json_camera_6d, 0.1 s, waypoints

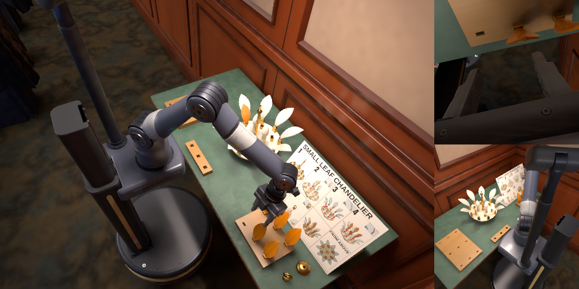R 158 260 1015, -26 72 65, 53 67 -52, 61. Base. Camera 1096, 1 -63 -78
{"arm": {"position": [0.158, 0.260, 1.015], "rotation": [0.807, -0.212, 0.551, 0.533, 0.665, -0.523], "gripper": 0.061}, "base": [0.000, 0.000, 0.000]}

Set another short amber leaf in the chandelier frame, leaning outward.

{"arm": {"position": [0.164, 0.302, 1.020], "rotation": [0.836, -0.175, 0.520, 0.484, 0.681, -0.549], "gripper": 0.061}, "base": [0.000, 0.000, -0.001]}
